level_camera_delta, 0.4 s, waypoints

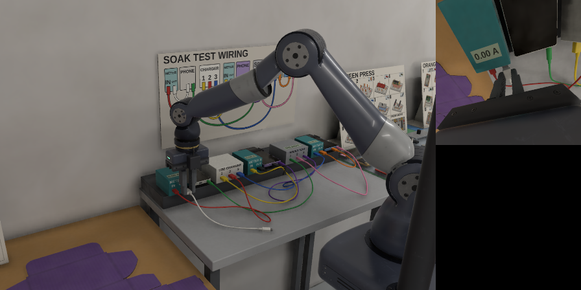R -78 523 1034, 0 100 -1, 85 0 53, 15. Base. Camera 591, 0 35 94, 100 -1 0

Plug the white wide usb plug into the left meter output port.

R491501514500500500485 B500500500
